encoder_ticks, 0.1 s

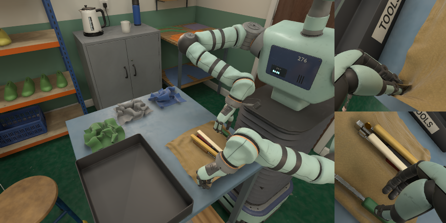R joints 95 39 -94 128 85 -101 151, 376 -38 38, -20 2 -98, 98 -8 -21, 20, tips 12 23 105, 18 55 105, 3 56 106. L joints 55 26 -28 84 67 -98 44, 599 111 25, -13 6 -99, -90 42 14, 0, tips 14 -36 106, 20 -43 106, 6 -40 106. Torso joints 203. Base. Camera 881 332 576, -42 -68 -60, -85 53 -1
3127,2494,978,3501,3020,899,3761,20,12,23,105,18,55,105,3,56,106,2670,2343,1732,3001,2809,936,2548,0,14,-36,106,20,-43,106,6,-40,106,203,0,0,2048

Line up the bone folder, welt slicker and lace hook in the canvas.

3124,2493,977,3502,3015,900,3760,20,13,24,105,18,56,105,3,56,106,2670,2343,1732,3001,2809,936,2547,0,15,-62,95,15,-26,98,4,-32,101,203,0,0,2048
